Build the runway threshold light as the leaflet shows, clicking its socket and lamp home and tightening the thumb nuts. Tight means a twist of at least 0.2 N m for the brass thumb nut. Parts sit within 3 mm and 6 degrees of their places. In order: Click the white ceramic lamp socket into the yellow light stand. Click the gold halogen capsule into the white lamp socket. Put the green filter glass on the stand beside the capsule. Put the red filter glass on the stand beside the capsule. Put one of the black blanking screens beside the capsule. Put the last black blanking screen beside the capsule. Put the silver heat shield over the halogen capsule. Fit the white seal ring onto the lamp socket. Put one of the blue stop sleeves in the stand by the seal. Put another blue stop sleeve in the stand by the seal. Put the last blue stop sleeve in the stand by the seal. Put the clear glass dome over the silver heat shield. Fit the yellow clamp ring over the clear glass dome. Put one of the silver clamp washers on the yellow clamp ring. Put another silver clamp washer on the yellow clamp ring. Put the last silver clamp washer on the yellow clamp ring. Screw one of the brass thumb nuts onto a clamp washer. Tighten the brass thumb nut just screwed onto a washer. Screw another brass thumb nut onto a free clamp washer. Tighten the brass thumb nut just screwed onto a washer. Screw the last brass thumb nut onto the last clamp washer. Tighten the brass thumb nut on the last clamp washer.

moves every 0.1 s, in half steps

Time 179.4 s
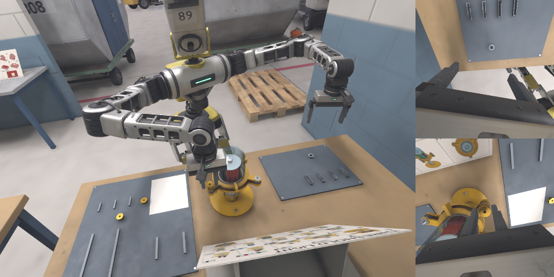C539 R488634353500600500403500476031e417573368 L605629420500600500401500515110e600574492

R500500500500482500500
R500500500500564500500e504490502
R500500500500604500500
R500500500500610500500
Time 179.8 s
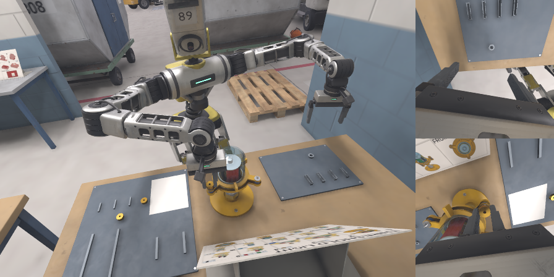C539 R488634353500600500400500502024e417572368 L605629420500600500401500515110e600574492

R500500500500610500500
R500500500500612500500e504488502
R500500500500612500500
R500500500500610500500
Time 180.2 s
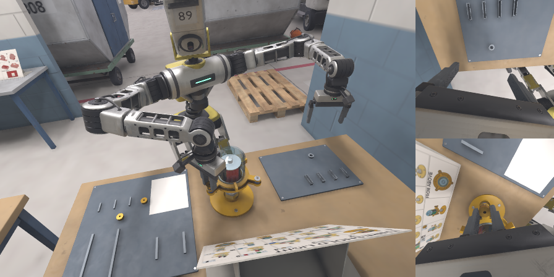C539 R488634353500600500435500576024e418570369 L605629420500600500401500515110e600574492

R500500500500610500500e503486503
R500500500500610500500
R500500500500610500500
R500500500500610500500
